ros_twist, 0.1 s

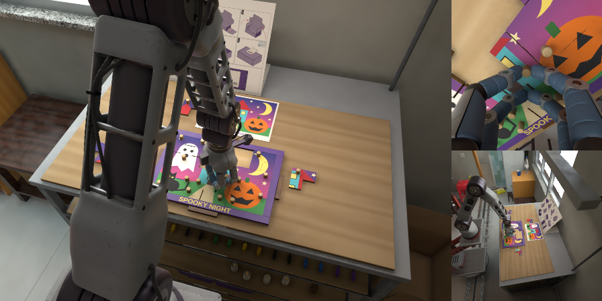R 644 -41 921, 2 1 -100, -72 -69 -2, 7, tips 18 -11 146, 18 12 146, -18 7 144, -18 -5 144. Base. Camera 156 -192 1677, 60 17 -78, 26 -97 -1

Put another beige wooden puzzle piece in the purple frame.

twist: {linear: {x: -0.001, y: 0.000, z: -0.011}, angular: {x: 0.00, y: 0.00, z: 0.00}}
gripper: {position: 0.005}
thumb: {thumb_x: 0.000, thumb_y: -0.030, thumb_z: 0.010}
index: {index_x: 0.000, index_y: 0.041, index_z: 0.011}
middle: {middle_x: 0.000, middle_y: 0.030, middle_z: 0.010}
ring: {ring_x: 0.000, ring_y: -0.030, ring_z: 0.010}
cmd_vel: {linear: {x: 0.000, y: 0.000}, angular: {z: 0.00}}
